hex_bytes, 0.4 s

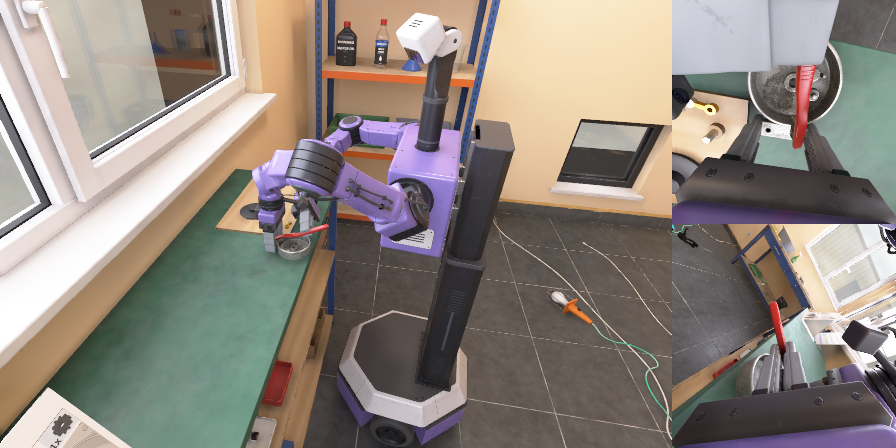R -71 639 897, 4 17 -98, -36 -92 -17, 8. L -167 685 905, -1 100 0, -17 0 -98, 57. Base. Camera 1528, 1 57 82, 100 -2 0

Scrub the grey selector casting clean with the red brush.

8D37E1828800800800FFC8008008008008008007F7800800800
